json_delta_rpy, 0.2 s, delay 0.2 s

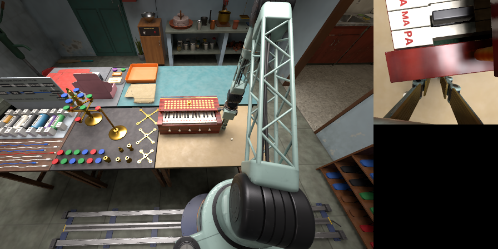R 618 -305 34, 0 0 -100, 86 -50 0, 34. Base. Camera 50 189 1000, 56 -17 -81, -28 -96 0

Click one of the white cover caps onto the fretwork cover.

{"arm": {"position": {"x": -0.5, "y": -0.3, "z": -0.1}, "grip": 0.04}}
